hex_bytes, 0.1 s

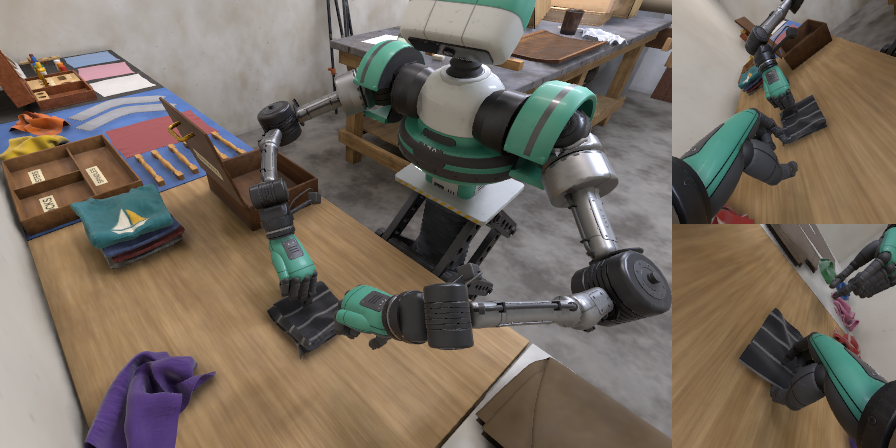R -80 618 527, -13 99 -8, 62 2 -78, 23, tips 15 20 124, 15 73 125, 6 44 74, -10 41 66, -22 39 60. L 45 527 371, -10 99 11, 71 14 -69, 21, tips 15 -22 125, 15 -71 126, 6 -44 74, -10 -40 66, -21 -39 59. Base. Camera 641, 0 63 78, 100 0 0

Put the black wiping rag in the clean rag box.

800801813800800800C21800800800800800800800800800800800800800800800800800800800800800C9A800800800800800800800800800800800800800800800800800800
